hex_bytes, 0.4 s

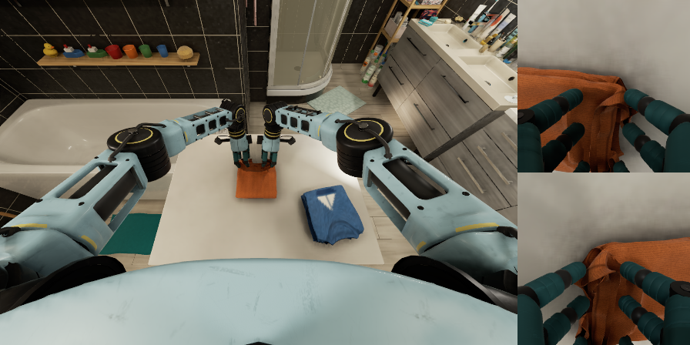R 38 611 407, -9 98 -20, 0 -20 -98, 30, tips 19 -24 130, 19 22 130, -19 22 130, -19 -22 130. L -64 610 408, 10 98 -20, -1 20 98, 36, tips 19 26 131, 19 -27 131, -19 -27 131, -19 27 131. Base. Head 0 60. Camera 656, 0 87 50, 100 0 0

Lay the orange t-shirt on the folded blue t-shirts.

7FF7FA7F8800800800AE68008008008008008008008008008008008007F88008077F77F680AAD5800800800800800800800800800800800800800800800800800
